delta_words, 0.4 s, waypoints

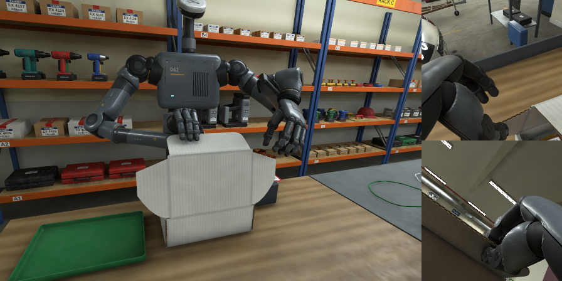R -40 172 583, 27 45 -85, 15 -89 -43, 0, tips 17 39 123, 24 53 125, 6 54 125, -13 54 121. L 175 182 585, -45 88 -15, -32 0 95, 40, tips 17 -19 123, 26 -75 125, 6 -75 124, -15 -76 121. Base. Camera 439, 1 29 96, 100 -4 0

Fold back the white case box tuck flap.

R right 2 down 3 near 8 tipaway 2 tipleft 1t500499500i500501500m500501500r500502500 L right 1 near 2 tipaway 0 open 1t500501500i500499500m500500500r500501500 B501500499
